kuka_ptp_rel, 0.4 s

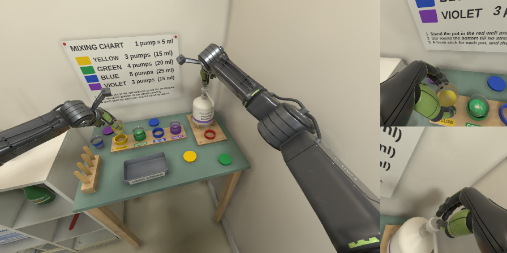R joints 84 2 -60 42 28 -67 47, 756 -67 243, 25 -2 -97, 96 -15 25, 3, tips 15 38 124, 23 56 126, 6 55 125, -10 41 66, -22 39 60. L joints 73 61 -78 98 44 -61 101, 603 328 132, 32 -33 -89, -71 -70 1, 43, tips 15 -11 125, 23 -70 126, 6 -69 126, -10 -43 56, -22 -42 51. Torso joints 453. Base. Head 0 43. Camera 107 3 577, 73 0 -68, 0 -100 0

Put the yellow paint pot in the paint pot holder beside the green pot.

R: PTP_REL {A1 -0.03, A2 0.10, A3 0.00, A4 0.23, A5 -0.01, A6 -0.10, A7 0.06}
R: GRIP(2.9)
L: PTP_REL {A1 -3.81, A2 0.02, A3 -0.35, A4 -2.50, A5 -3.03, A6 4.52, A7 1.44}
L: GRIP(28.5)
